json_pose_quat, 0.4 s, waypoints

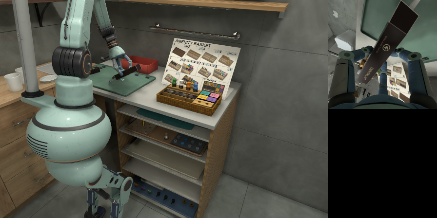R 363 52 939, -4 -48 -87, 100 -3 -3, 38, tips 0 -32 147, 19 16 144, -19 16 145. Base. Camera -613 -718 1390, 77 40 -50, 47 -88 2
{"arm": {"position": [0.363, 0.052, 0.939], "rotation": [0.166, 0.691, 0.677, -0.189], "gripper": 0.038, "thumb": [0.000, -0.032, 0.147], "index": [0.019, 0.016, 0.144], "middle": [-0.019, 0.016, 0.145]}, "base": [0.000, 0.000, 0.000]}

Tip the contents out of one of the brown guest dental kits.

{"arm": {"position": [0.375, 0.019, 0.934], "rotation": [0.133, 0.699, 0.685, -0.157], "gripper": 0.023, "thumb": [0.000, -0.019, 0.142], "index": [0.015, 0.009, 0.142], "middle": [-0.016, 0.009, 0.142]}}
